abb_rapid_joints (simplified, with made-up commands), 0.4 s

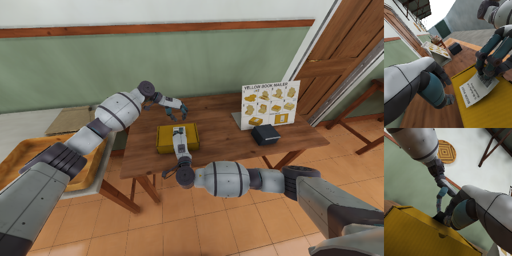R joints 56 33 -82 114 -58 -82 94, 657 -7 896, 86 -3 -50, 50 -2 86, 0, tips 21 51 152, 29 67 154, 6 67 154. L joints 79 25 -58 73 99 -67 -60, 783 -22 915, 0 -23 -97, 2 97 -23, 31, tips 21 -32 153, 30 -83 155, 6 -84 154. Torso joints 494. Base. Head -9 47. Camera 185 -12 1460, 67 -10 -73, -15 -99 0
T_ROB_R: MoveAbsJ [56.5,33.5,-82.4,114.1,-58.0,-81.7,94.4], v10, fine, tool0;
T_ROB_R: g_MoveTo 0.0;
T_ROB_R: Set_thumb [21.4,51.2,152.2];
T_ROB_R: Set_index [29.4,66.9,153.7];
T_ROB_R: Set_middle [5.8,66.8,154.1];
T_ROB_L: MoveAbsJ [78.6,25.1,-57.7,73.1,98.9,-67.2,-60.1], v10, fine, tool0;
T_ROB_L: g_MoveTo 30.6;
T_ROB_L: Set_thumb [21.3,-32.4,153.0];
T_ROB_L: Set_index [29.7,-83.1,154.7];
T_ROB_L: Set_middle [6.2,-83.5,154.3];
Set_torso [494.2];
Set_base [0.0,0.0,0.0];
Set_head [-8.6,47.1];

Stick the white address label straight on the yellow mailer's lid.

T_ROB_R: MoveAbsJ [56.1,33.3,-82.5,113.6,-58.4,-81.6,94.8], v20, fine, tool0;
T_ROB_R: Set_thumb [22.5,63.5,148.0];
T_ROB_R: Set_index [29.1,56.3,149.3];
T_ROB_R: Set_middle [6.0,61.3,151.6];
T_ROB_L: g_MoveTo 30.8;
T_ROB_L: Set_thumb [21.5,-32.2,153.0];
T_ROB_L: Set_index [29.7,-83.8,154.4];
Set_base [0.0,0.1,0.0];
